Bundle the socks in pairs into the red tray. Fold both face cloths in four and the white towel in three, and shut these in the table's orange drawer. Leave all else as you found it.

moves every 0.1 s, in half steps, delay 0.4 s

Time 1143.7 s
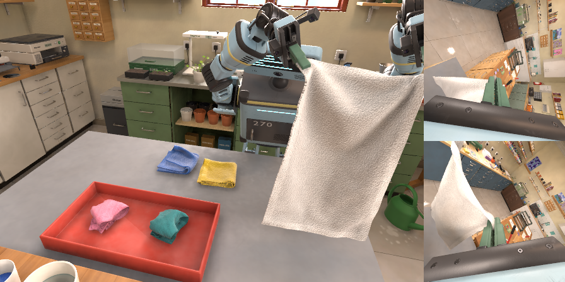C530 R553537396522538410466416457003e506568490 L613533381474550417440425474004e658564466

hold
hold
hold
hold
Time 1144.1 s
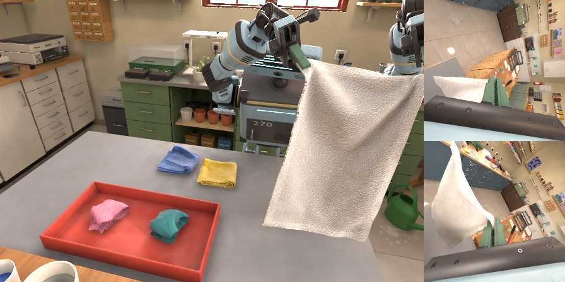C530 R554537396522538410466416457003e506568490 L613533381474550417440425474004e658564466

hold
hold
hold
hold
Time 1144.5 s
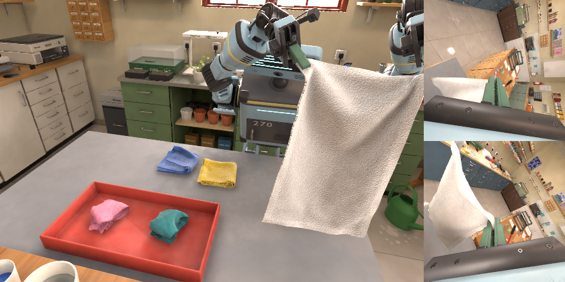C530 R554537396522538410466416457003e506568490 L613533381474550417440425474004e658564466

hold
hold
hold
hold
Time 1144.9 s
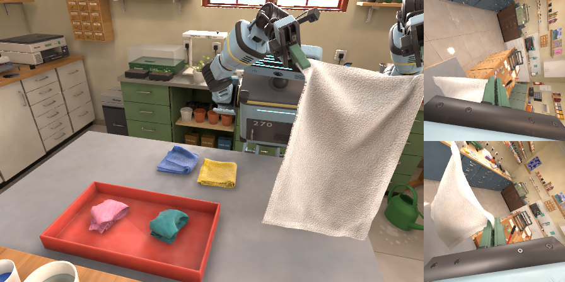C530 R554537396522538410466416457003e506568490 L613533381474550417440425474004e658564466

hold
R496520511505504507500 L496518511504502501500
R492538522512508512500 L494536522508504500500
R489544529514506511500 L494542530510504500500
